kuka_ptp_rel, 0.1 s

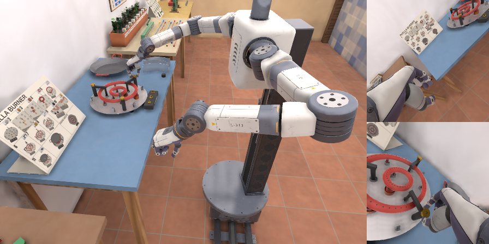R joints 66 56 -81 79 54 -47 44, 660 -388 113, 0 0 -100, 99 -14 0, 10, tips 13 29 124, 17 63 125, 6 45 69, -10 42 61, -22 41 55. L joints 65 101 -78 122 85 -40 4, 420 410 223, 0 -1 -100, -94 34 0, 25, tips 15 -27 124, 24 -67 126, 7 -67 126, -10 -40 66, -21 -40 60. Torso joints 767. Base. Camera 380 981 819, -2 -78 -63, -100 3 -1

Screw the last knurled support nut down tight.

R: GRIP(9.5)
R: SET_thumb({thumb_x -1.0, thumb_y -6.4, thumb_z 1.4})
R: SET_index({index_x -0.7, index_y 6.3, index_z 1.4})
L: GRIP(24.8)
